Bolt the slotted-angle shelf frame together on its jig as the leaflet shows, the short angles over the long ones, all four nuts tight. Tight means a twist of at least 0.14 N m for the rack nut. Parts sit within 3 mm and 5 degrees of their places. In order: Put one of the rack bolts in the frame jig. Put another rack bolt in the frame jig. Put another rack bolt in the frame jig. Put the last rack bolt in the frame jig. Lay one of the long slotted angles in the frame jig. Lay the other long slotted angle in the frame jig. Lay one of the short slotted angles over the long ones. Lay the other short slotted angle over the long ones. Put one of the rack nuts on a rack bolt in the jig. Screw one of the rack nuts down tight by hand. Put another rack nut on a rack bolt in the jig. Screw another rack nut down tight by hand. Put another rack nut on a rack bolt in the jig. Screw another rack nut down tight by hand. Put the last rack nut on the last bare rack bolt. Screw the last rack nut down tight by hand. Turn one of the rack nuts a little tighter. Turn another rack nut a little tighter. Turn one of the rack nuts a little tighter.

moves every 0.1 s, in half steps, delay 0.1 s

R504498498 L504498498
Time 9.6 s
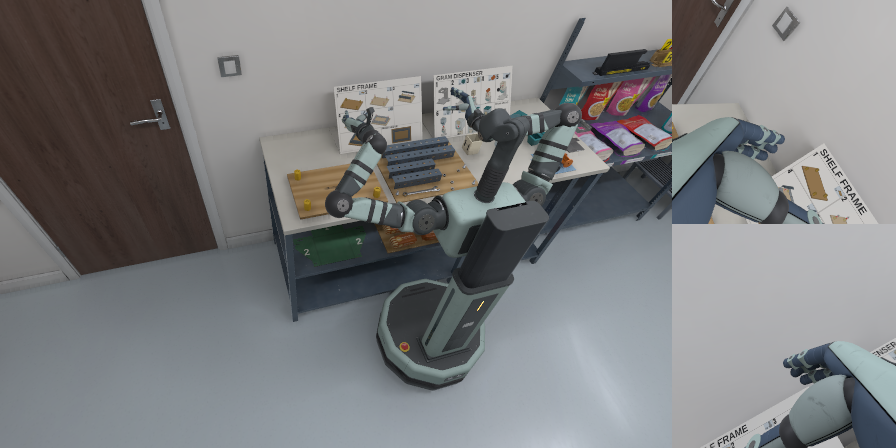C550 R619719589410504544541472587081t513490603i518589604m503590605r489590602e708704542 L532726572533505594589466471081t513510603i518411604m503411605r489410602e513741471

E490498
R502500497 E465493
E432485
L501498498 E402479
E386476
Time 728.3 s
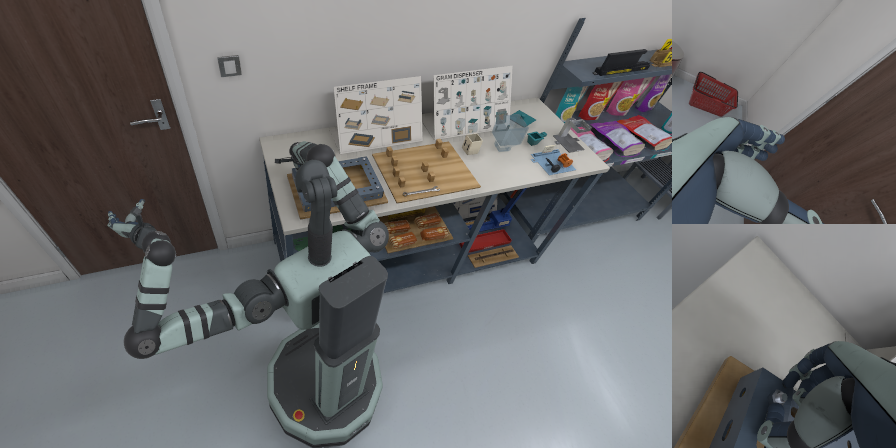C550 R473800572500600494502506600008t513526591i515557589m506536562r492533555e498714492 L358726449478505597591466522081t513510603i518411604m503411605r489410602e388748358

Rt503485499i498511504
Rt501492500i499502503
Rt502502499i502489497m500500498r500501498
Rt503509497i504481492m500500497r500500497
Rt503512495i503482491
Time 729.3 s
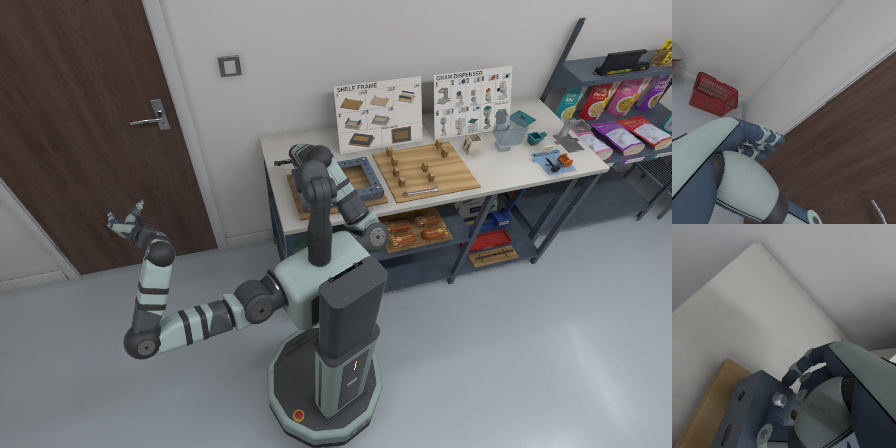C550 R472801571500600499501501600012t513523590i516559593m506536557r492534551e496713491 L358726448478505597591466522081t513510603i518411604m503411605r489410602e388748358

hold
Rt503511495i501483490m500500498r500501498
Rt502509496i499486492
Rt503507497i499488493m500501498
Rt503505498i499490495r500501499
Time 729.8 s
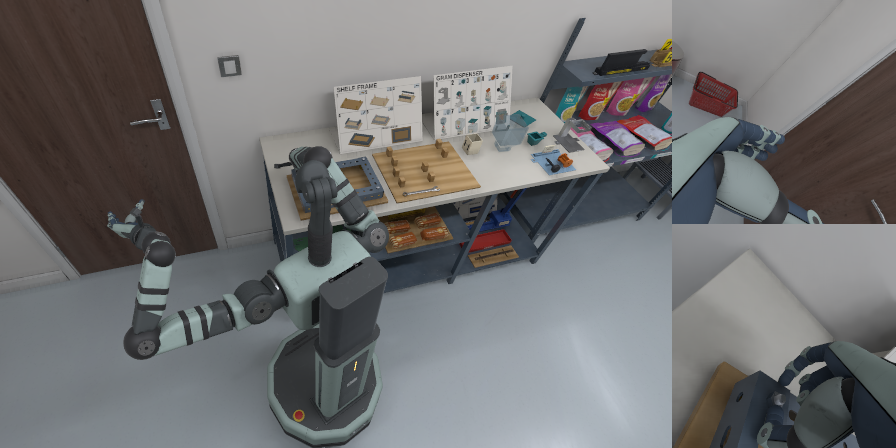C550 R472800571500600506501494600011t512524590i516558594m506536554r492535548e496713489 L358726448478505597591466522081t513510603i518411604m503411605r489410602e388748358

Rt504504498i500491495m500501499
Rt504504499i500492496r500501499
Rt504503499i500493496r500501500
R506502496503502499500m500500501r500500501
R504502495506502500500t503504499m500500502e498502499
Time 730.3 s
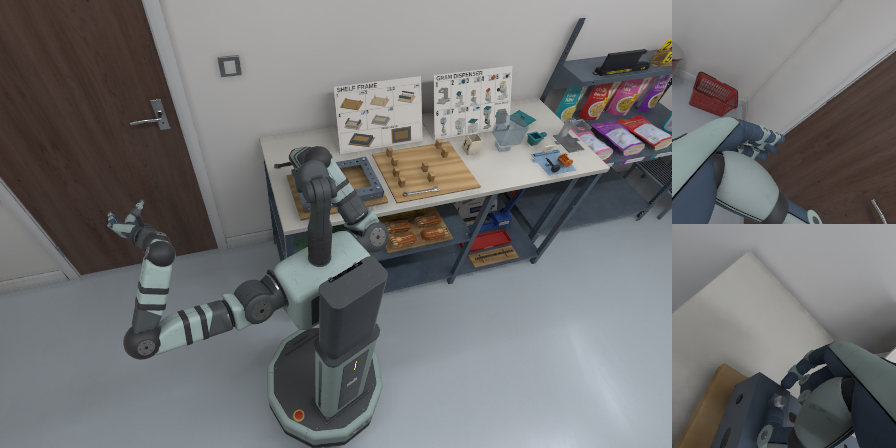C550 R472800571500600506501494600010t513523590i515554591m506538553r492536547e496713489 L358726448478505597591466522081t513510603i518411604m503411605r489410602e388748358

R503500499508502501500t502499500i500503502m500499506r500499505e503500503
R503500499508500501500i499504502m500499506r500499505
Rt502499499m500500505r500499505
Rm500500505r500499504
R503498499500500500500t502499499
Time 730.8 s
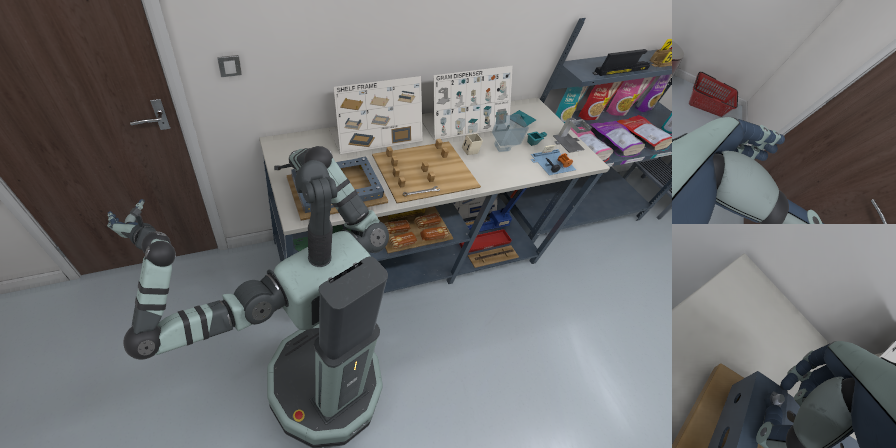C550 R473800571501599511501489599010t513523591i514555592m506537560r492534554e496712489 L358726448478505597591466522081t513510603i518411604m503411605r489410602e388748359

Rt503499499
Rt503499498
hold
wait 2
R501500498496500499500t503501498
R500500500491500495500e504506514
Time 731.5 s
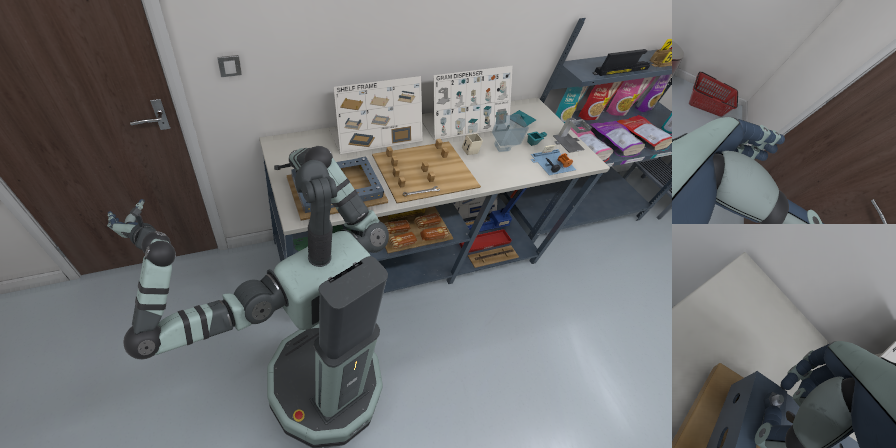C550 R473800572501599510501490599011t514522591i514555592m506537562r492534555e496712489 L358726448478505597591466522081t513510603i518411604m503411605r489410602e388748358

R502500501490502492500t503501498
R499500502490502492500e505508516
R499498502t502501498
hold
R500498500500500500500
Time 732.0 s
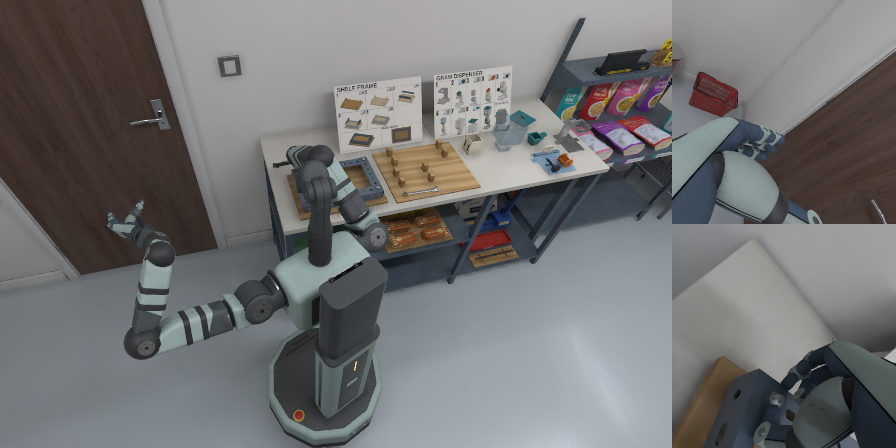C550 R473800572507600502501498600011t515522590i515555591m506537562r492534555e497714492 L358726448478505597591466522081t513510603i518411604m503411605r489410602e388748358

Rt502502498
hold
Ri500501501
Rt501501499i500499501
R497498501497490501500t500505498i500496499m500500499
R496498501496482501500t500510497i501492497m500500497r500500498
R495498503496478501500t501513494i502490495
R497498503495476503500t501511496i501493497m500500497r500500497
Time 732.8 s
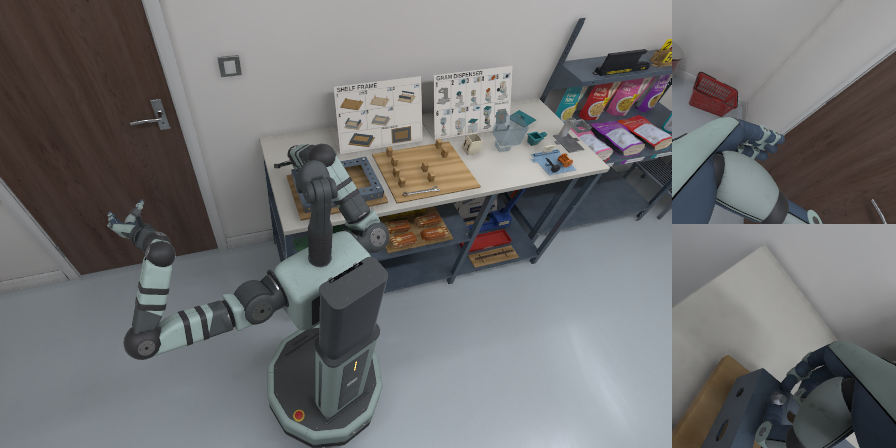C550 R473800571507600500491501600006t514524590i516548588m506537560r492534554e499713493 L358726448478505597591466522081t513510603i518411604m503411605r489410602e388748358

R496498505495476503500t501501500i499506503m500500502r500500502
R496498507496478501500t501500501m500500502
R496498507497486501500i498508504
Rm499500502
hold
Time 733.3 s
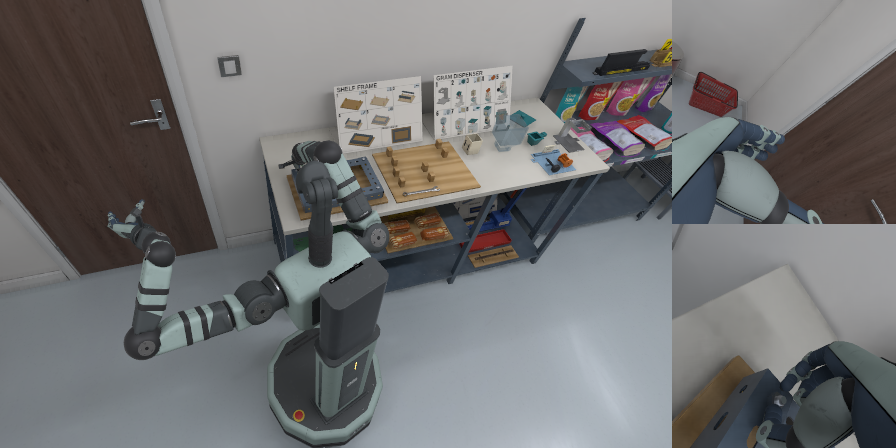C550 R472800571506600498476503597009t514523592i515554591m506536562r492534556e503712496 L358726448478505597591466522081t513510603i518411604m503411605r489410602e388748359

Rt501502499m500500501
R502500501i500502501
Rt502503498
Rt502504498
hold
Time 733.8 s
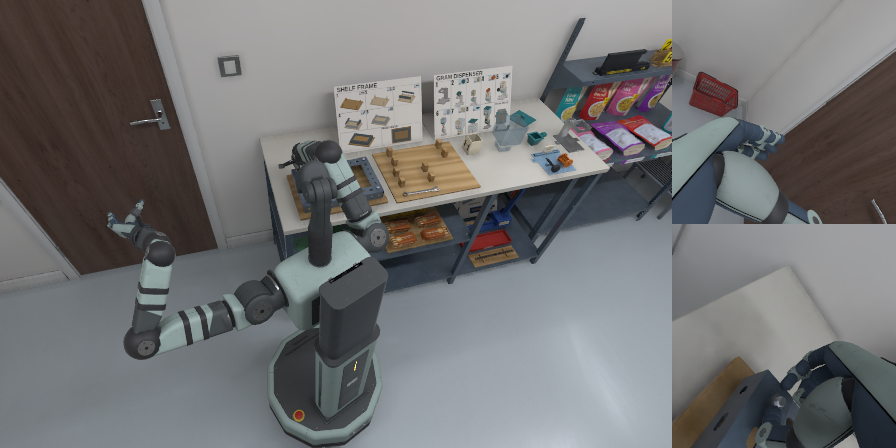C550 R472800571506600498476503597010t514523591i515555591m506536563r492534556e503712495 L358726448478505597591466522081t513510603i518411604m503411605r489410602e388748359

Rt502505498
R502500501501500503500t502503498i499503501
R503500499503496509500
R503500497504492512500
R504500499501492509500i499502501
R504500501499492502500t500502500
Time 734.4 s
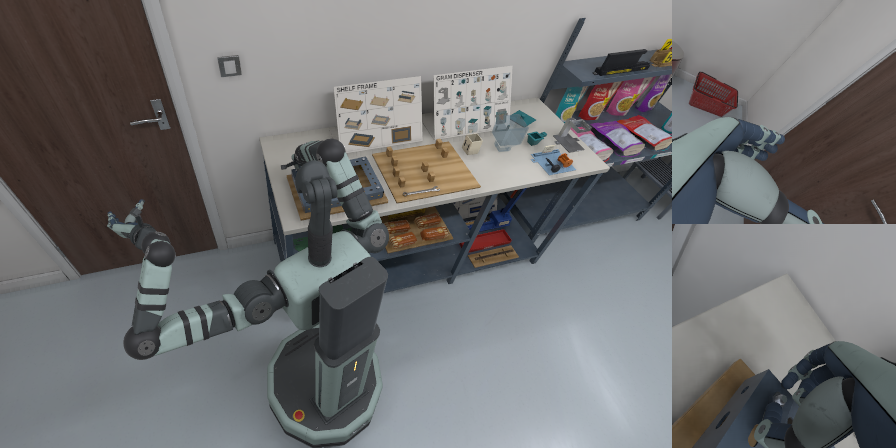C550 R472800571500600500472500596010t516524589i514557592m506536563r492534556e506710496 L358726448478505597591466522081t513510603i518411604m503411605r489410602e388748359

R502500501500496500500
hold
Rt499501500i499500500
Ri500499500
hold
Rt499500500
R502500501500498500500i500499500
R504502499500494500500t499500501
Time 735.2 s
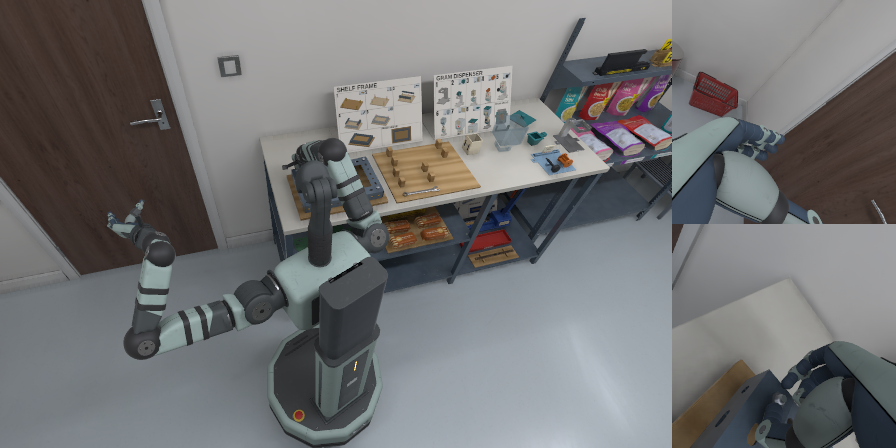C550 R472800571500600500469500595010t515524590i514556592m506536563r492534556e507710496 L358726448478505597591466522081t513510603i518411604m503411605r489410602e388748359

R504504499499494502500i500499500
R505504497
R503506497498498499500
R503508499
hold
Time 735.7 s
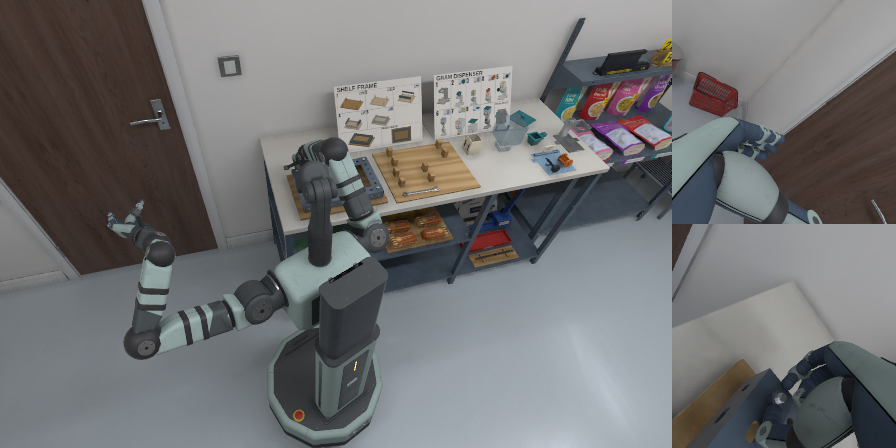C550 R472800571500600500466500594010t514524591i514555591m506536563r492534556e508710497 L358726448478505597591466522081t513510603i518411604m503411605r489410602e388748359

hold
R503508497
R503510497t501500500
R503512497
hold
R503514497t501500500
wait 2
R501514496498500499500i500499501
Ri500496501
R503516497
R503518497i500496501
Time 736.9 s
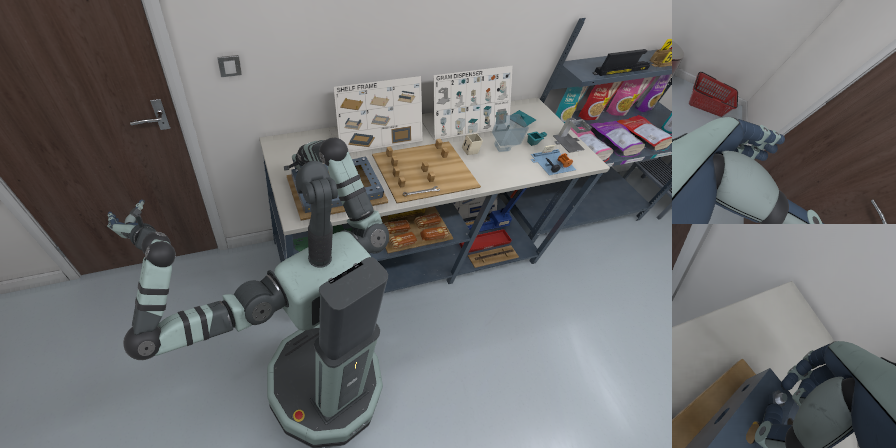C550 R472800571499600501466499594009t514523590i515554591m506536563r492534556e507710497 L358726448478505597591466522081t513510603i518411604m503411605r489410602e388748359

Rt500499501i500497501
Ri500497501
Ri500497501
R501518496i500497502
R501520496i500497502
Ri500497502
Ri500497501
R504518495i500496501
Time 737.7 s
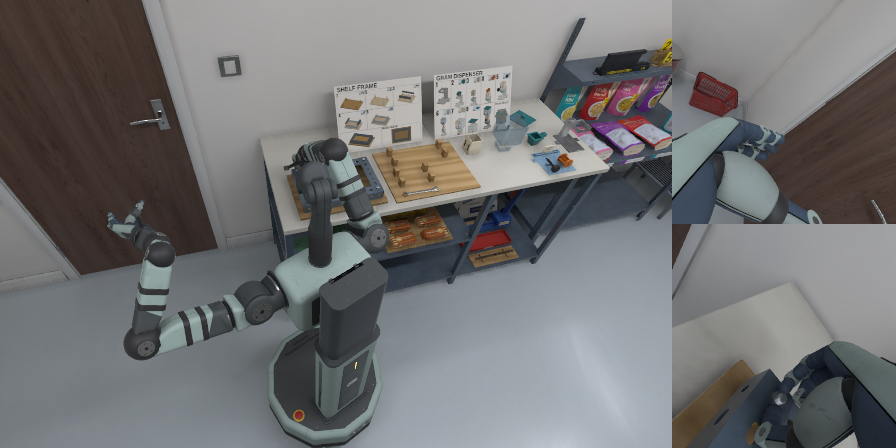C550 R472800571499600501466499594006t514523590i516546591m506536563r492534556e507710497 L358726448478505597591466522081t513510603i518411604m503411605r489410602e388748359

Ri500498501
R504520495t500505499i500497499m500500499r500500499
Rt501512496i502492495m500500497r500500497
Rt502517493i503487491
R503518497i503485490m500500497
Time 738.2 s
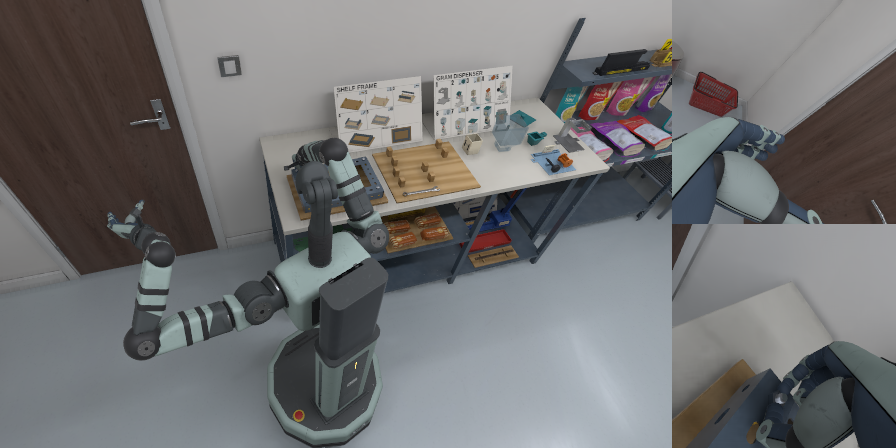C550 R472800571499600501466499594004t514525590i516547591m506537560r492534553e508710497 L358726448478505597591466522081t513510603i518411604m503411605r489410602e388748359

Rt502516492m500500497r500500498
Rr500500498
hold
Ri503484490m500500497r500500498
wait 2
Rm500500498r500500498
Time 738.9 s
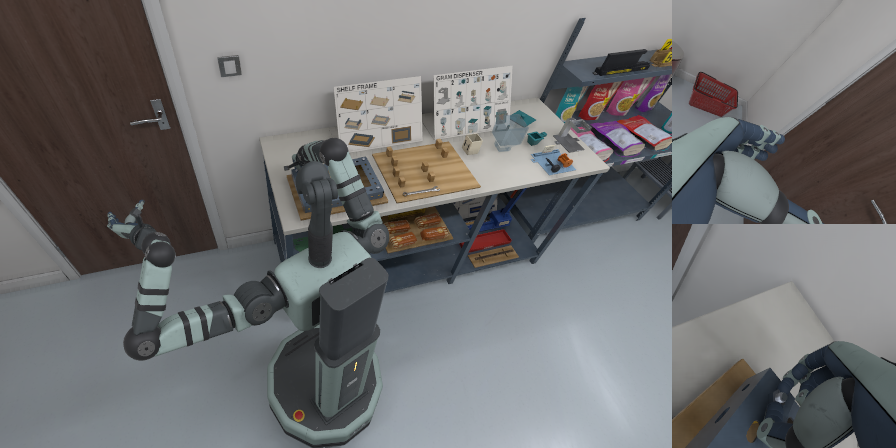C550 R472800571499600501466499594004t514525590i516547591m506537556r492534550e508710497 L358726448478505597591466522081t513510603i518411604m503411605r489410602e388748359

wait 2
Rm500501499r500501499
hold
R503518499496504499500
R503518497496514499500
R503518497494524498500r500501499
R503518497494528498500
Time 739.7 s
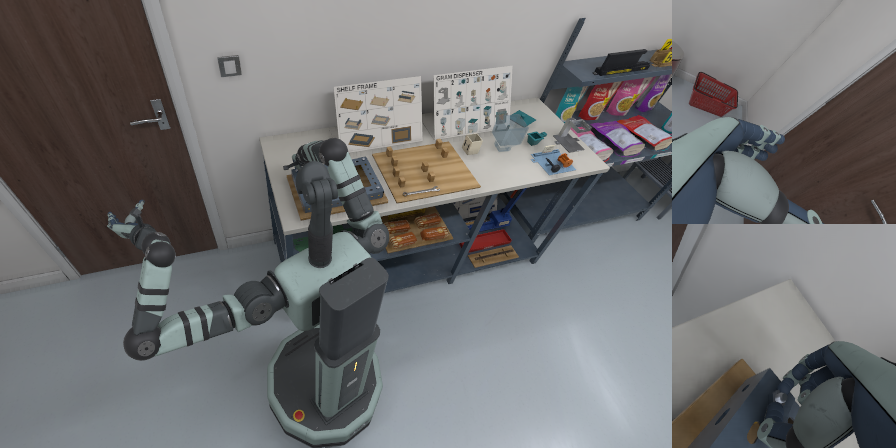C550 R472800571499600501470499595004t514526590i516547591m506538553r492535548e507710497 L358726448478505597591466522081t513510603i518411604m503411605r489410602e388748359

R504518495494526498500
hold
hold
R505520497496502499500
hold
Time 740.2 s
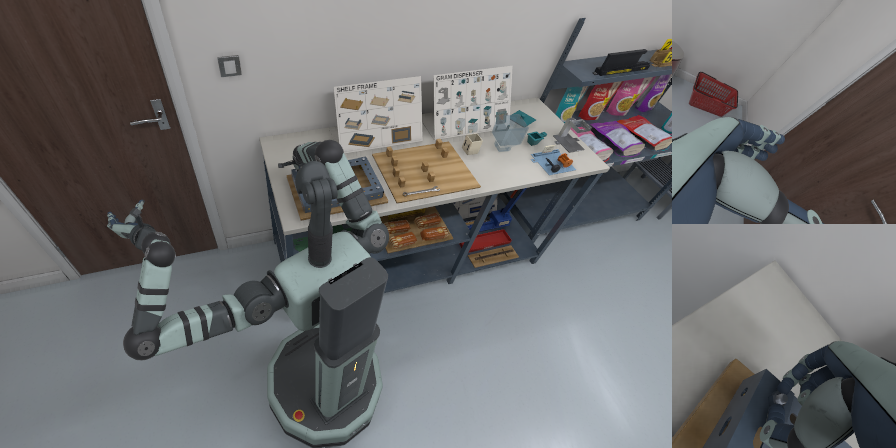C550 R472800571499600499485501599004t512526591i516547591m506538553r492536547e504711496 L358726448478505597591466522081t513510603i518411604m503411605r489410602e388748359

R505520497497504497500
R506520496497512497500
R506522496496520499500
R508522496496524499500
R508522496496520499500
R508522496497512497500
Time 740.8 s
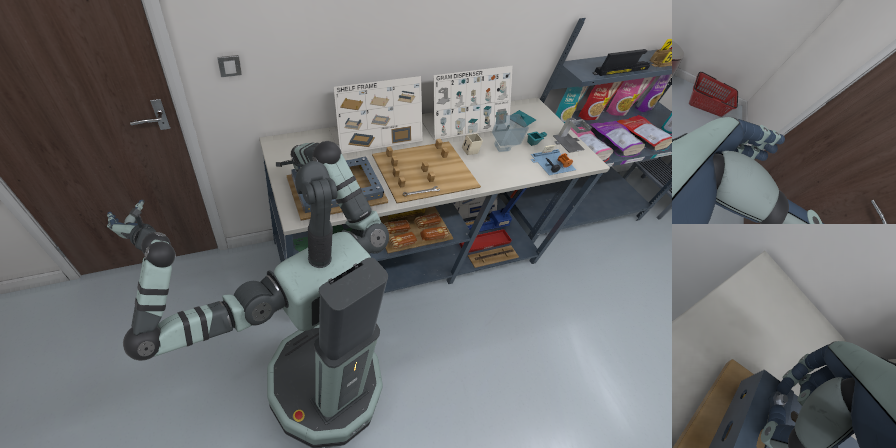C550 R472800571499600499496501600004t511526591i516547591m506538553r492536547e502712495 L358726448478505597591466522081t513510603i518411604m503411605r489410602e388748359

hold
hold
R508524496496504499500
R509524497496506499500
R510524495496510499500
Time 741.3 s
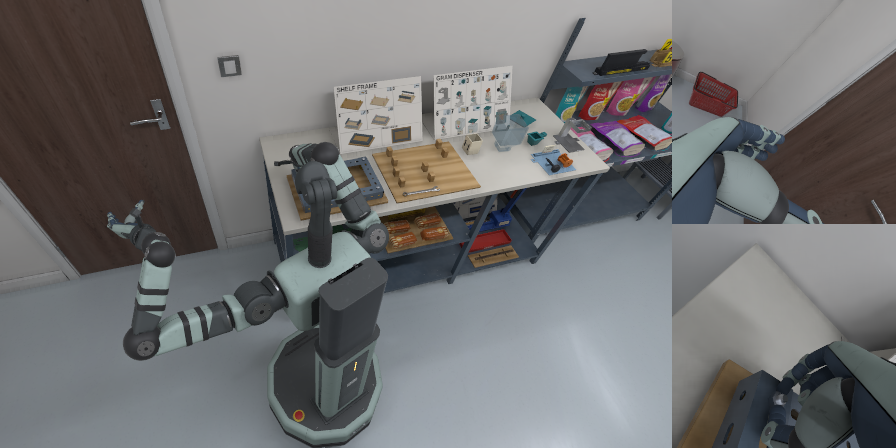C550 R472800571499600499502501600004t511526591i516547591m506538553r492536547e501712494 L358726448478505597591466522081t513510603i518411604m503411605r489410602e388748359

R510526495496512499500
R510526495496510499500
hold
hold
R507508498498502499500t504511495i502489494
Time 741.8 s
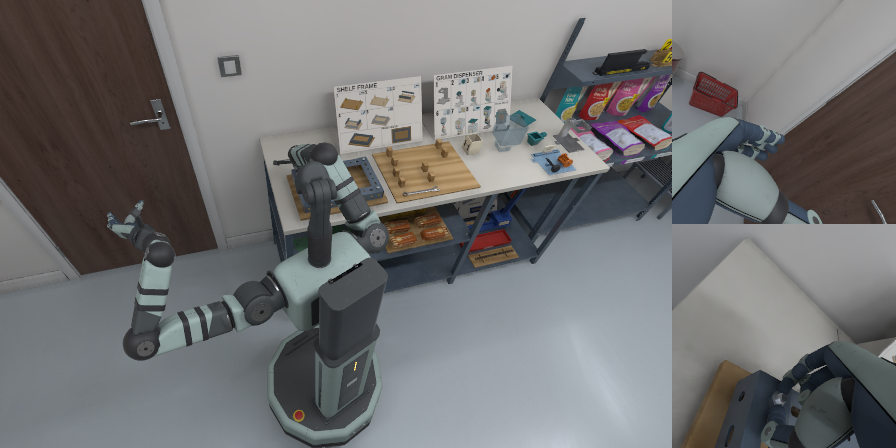C550 R472800571498600499508501600004t511526591i516547591m506538553r492536547e500713494 L358726448478505597591466522081t513510603i518411604m503411605r489410602e388748359

R509514497497502497500t501503499i501497499
Rt499500500i500501500
R508510496t499499500
R506508496t499498500i500502500
R505506497i500502501
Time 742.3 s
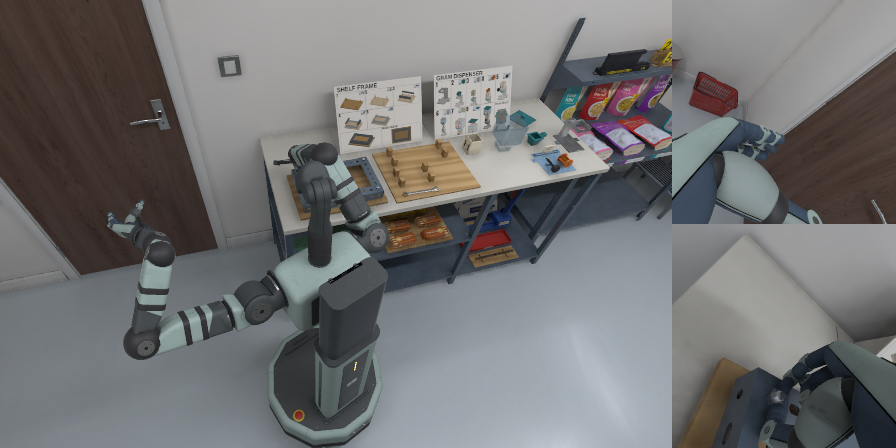C550 R473800571499600498509502600004t512525590i516547590m506538553r492536547e500712494 L358726448478505597591466522081t513510603i518411604m503411605r489410602e388748359

R503504497t499494500i500505501
R503502497t499493501i499507502
R503500497t499493501i499508502
R503498499t499497501
Rt500501500i499505502
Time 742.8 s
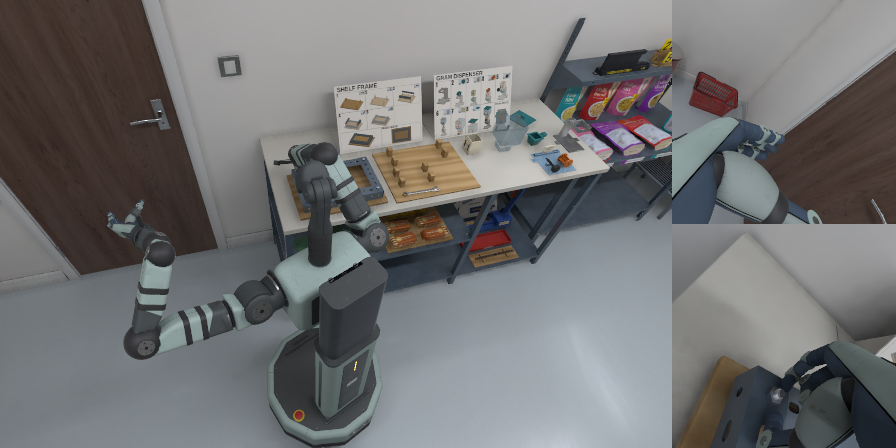C550 R473800570500600498509502600014t511519591i516552591m506538553r492536547e500712494 L358726448478505597591466522081t513510603i518411604m503411605r489410602e388748359

Rt500504499
Ri499502501
Rt500503500i499501501
R504498499t501500501i499504501m500499502r500499502
R504482499t502499501i498505501m500500505r500499504
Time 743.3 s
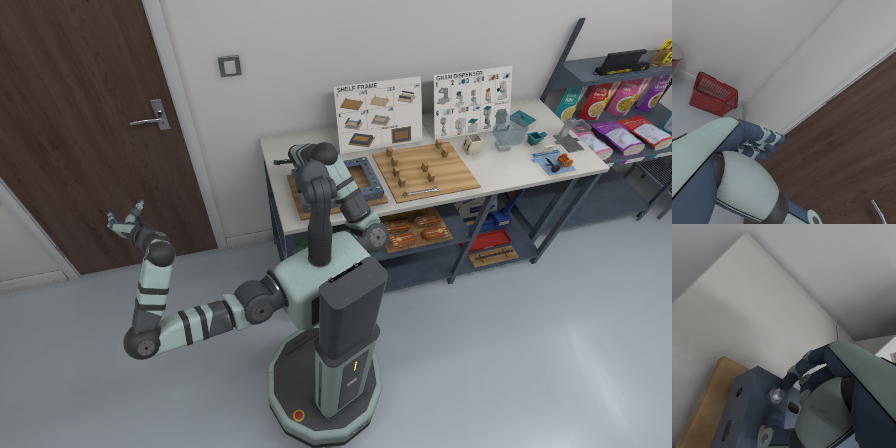C550 R473800570500600498509502600012t511522590i515555591m506538553r492536547e501712493 L358726448478505597591466522081t513510603i518411604m503411605r489410602e388748359

R504458499t503499500i499505500m500499506r500498506
R508434494504500499500i500501500m500499506r500498505
R518420489511500499500i501498499m500500505r500499504
R535420478521500499500t501500500r500500503
R551426468532500498500i500498500
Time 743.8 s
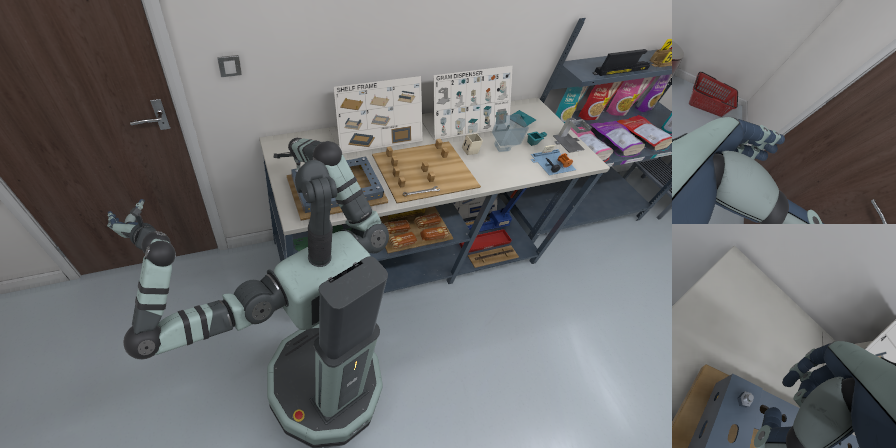C550 R475788569500600501509499600014t513521591i514559592m506536561r492533553e503706487 L358726448478505597591466522081t513510603i518411604m503411605r489410602e388748358

R561434461539500496500e530456423
R566440461541500497500t500501500e539462433
R555452468535500497500e538472454
R539466477526500498500e530482472
R520484490513500498500e515492488
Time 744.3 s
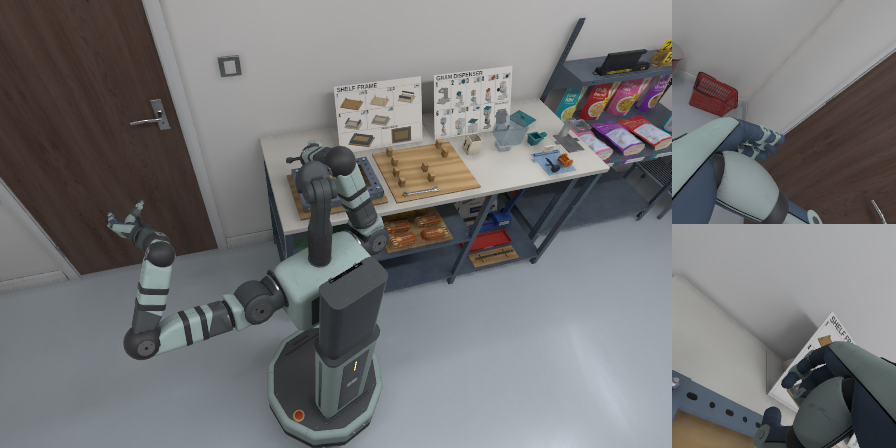C550 R490770561503594534508466594013t514521591i514557592m506537562r492534555e512695469 L358726448478505597591466522081t513510603i518411604m503411605r489410602e388748359

R509496497
hold
hold
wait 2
R500500500
hold
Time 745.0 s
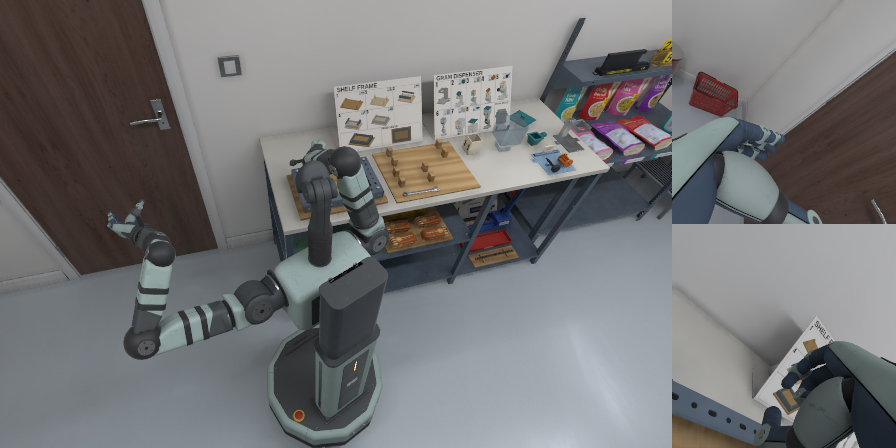C550 R492768560504592540508460591013t514522591i514557592m506537562r492534555e514694467 L358726448478505597591466522081t513510603i518411604m503411605r489410602e388748359

hold
hold
hold
hold
hold
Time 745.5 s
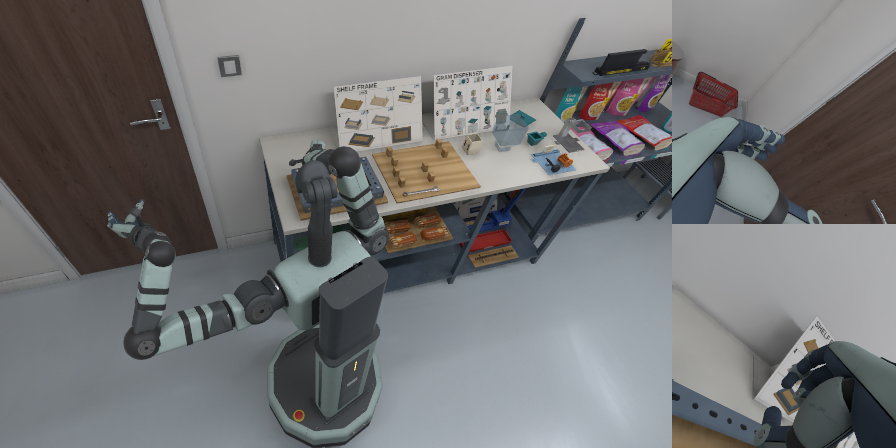C550 R492768560504592540508460591013t514522591i514557592m506537562r492534555e514694467 L358726448478505597591466522081t513510603i518411604m503411605r489410602e388748359

hold
hold
hold
hold
hold
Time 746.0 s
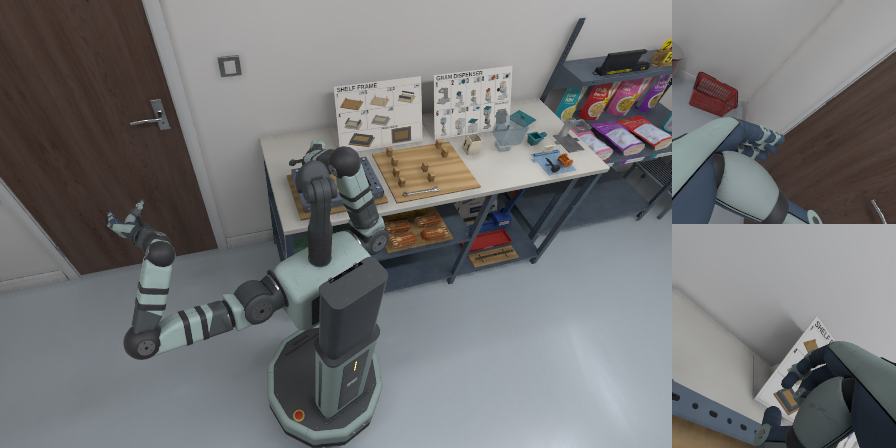C550 R492768560504592540508460591013t514522591i514557592m506537562r492534555e514694467 L358726448478505597591466522081t513510603i518411604m503411605r489410602e388748359

done
